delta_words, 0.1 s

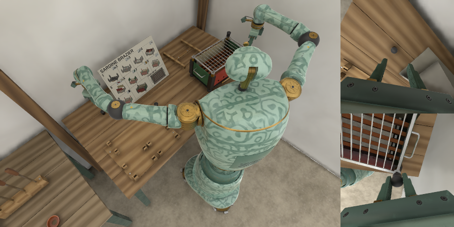R 478 888 1059, -1 100 0, 39 0 92, 26. L -469 966 702, 0 100 0, 25 0 97, 51. Base. Camera 1912, -3 85 52, 100 4 0

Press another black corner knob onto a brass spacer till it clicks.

R right 3 down 2 near 2 ccw 1 close 26 L right 0 B500500500
